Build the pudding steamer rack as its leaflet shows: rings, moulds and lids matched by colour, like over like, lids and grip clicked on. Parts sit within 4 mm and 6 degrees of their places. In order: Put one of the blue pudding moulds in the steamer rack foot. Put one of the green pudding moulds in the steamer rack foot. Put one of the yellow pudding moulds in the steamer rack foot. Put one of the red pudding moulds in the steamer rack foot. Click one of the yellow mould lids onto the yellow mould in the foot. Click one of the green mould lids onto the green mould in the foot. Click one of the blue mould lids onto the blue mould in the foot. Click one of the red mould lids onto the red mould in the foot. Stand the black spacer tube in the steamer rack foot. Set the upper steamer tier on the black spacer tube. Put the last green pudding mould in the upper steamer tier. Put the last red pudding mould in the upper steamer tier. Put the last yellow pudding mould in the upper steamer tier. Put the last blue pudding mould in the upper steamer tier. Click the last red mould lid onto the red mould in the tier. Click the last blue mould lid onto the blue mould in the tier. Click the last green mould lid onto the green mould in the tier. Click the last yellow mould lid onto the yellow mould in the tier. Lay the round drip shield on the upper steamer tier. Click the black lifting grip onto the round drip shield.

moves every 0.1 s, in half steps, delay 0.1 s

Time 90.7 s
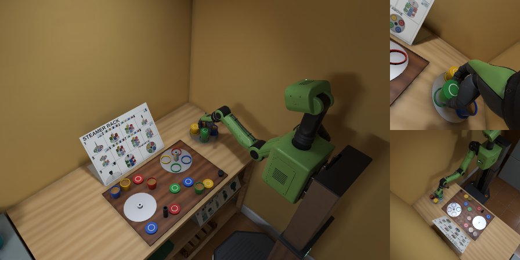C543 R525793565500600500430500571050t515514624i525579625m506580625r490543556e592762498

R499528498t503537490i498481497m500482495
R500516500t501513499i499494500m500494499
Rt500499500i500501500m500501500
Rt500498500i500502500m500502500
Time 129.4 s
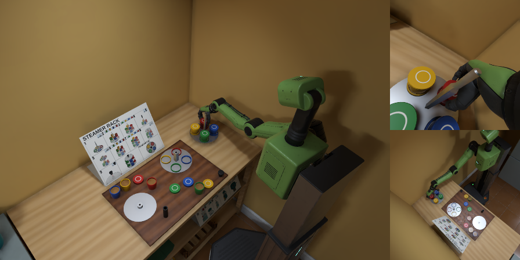C543 R524798595500600500441500581056t515510624i523581625m505581625r490543556e585742519

Rt500490499i500509500m500509500r500498504
Rt500494500i501506500m501506500r500499505
Rt500498500i501502500m501502500r500499505
Rr500499506
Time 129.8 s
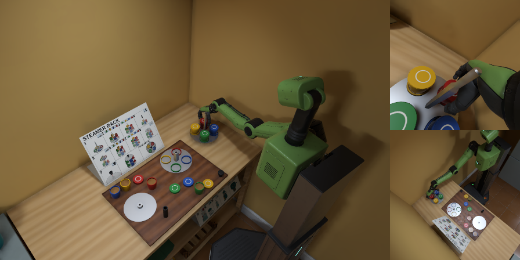C543 R525799595500600500441500581071t515503624i523589625m506589625r490542560e585742519

Rt500502500
Rr500499504
Rt500501500
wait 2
R498484501
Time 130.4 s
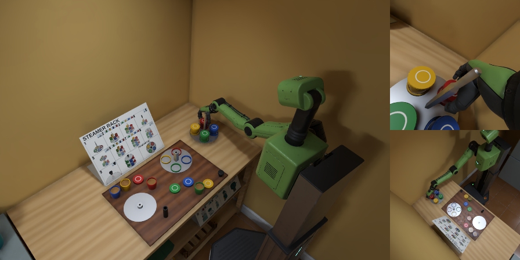C543 R524798595500600500441500581068t515505624i524588625m506588625r490540566e585742519

R497466502500502503500t500505500i500496500m500496500
R487452509496512508500t500506500i500495500m500495500
R476450515491520514500t500509500i500492500m500492500
R467450519489526518500t500505500i500495500m500495500
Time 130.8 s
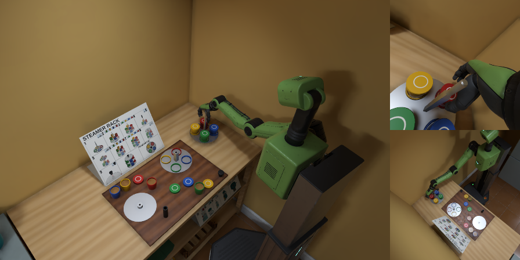C543 R523793596497600499444500583061t515509624i524585625m506584625r490540566e584741520

R461458514488526521500t500507500i500492500m500492500
R450460496491522521500t500509500i500495500m500495500
R444464477491514519500t500504500i500495500m500495500
R452476468495506514500t500503500i500495500m500495500
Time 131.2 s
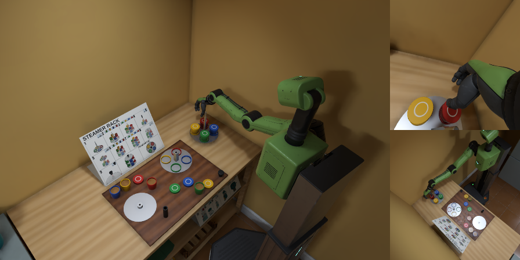C543 R514783598482598492459500591043t515517624i524576625m506576625r490540566e580732523

R468488469497498507500t500499500i500499500m500499500
R484500477t501510498i499495499m500496499r500500499
Rt500502500i500499500m500499500r500500501
Rt500507499i500495499m500496499r500500499
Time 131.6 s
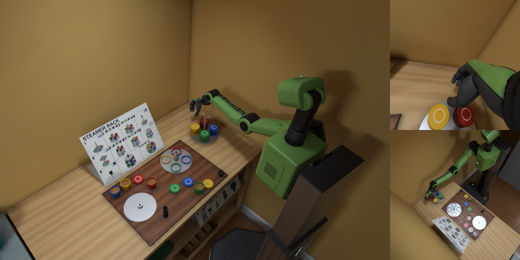C543 R507780592476597490460500592032t515524623i523571625m506571625r490540566e577734519

Rt501514497i499491498m500492498r500500497
Rt500498501i500501501m500501501r500500501
Ri500504501r500500501
Ri501506501r500500502 B500500505
